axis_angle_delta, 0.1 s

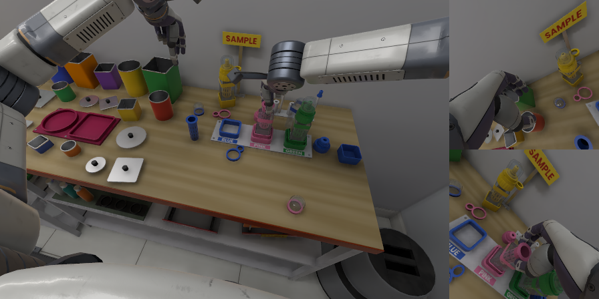R 612 1 139, 7 -8 -99, 98 18 6, 27, tips 15 26 124, 24 68 125, 6 69 125, -10 43 56, -22 42 51. L 649 279 244, 0 1 -100, -99 -17 0, 48, tips 15 -15 124, 24 -78 125, 6 -79 125, -10 -40 66, -21 -39 59. Base. Camera 123 17 530, 60 14 -78, 23 -97 0

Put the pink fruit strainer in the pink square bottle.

right position: 0.5 0.0 2.3; rotation: -0.13 0.54 0.83 1.8; gripper: 6.5; thumb: 0.0 -2.4 0.0; index: 0.0 2.2 0.0; middle: 0.0 2.3 0.0; ring: 0.0 -0.4 0.4; little: 0.1 -0.3 0.3
left position: 0.0 0.0 0.0; gripper: 4.8; thumb: 0.0 0.0 0.0; index: 0.0 0.0 0.0; middle: 0.0 0.0 0.0; ring: 0.0 0.0 0.0; little: 0.0 0.0 0.0
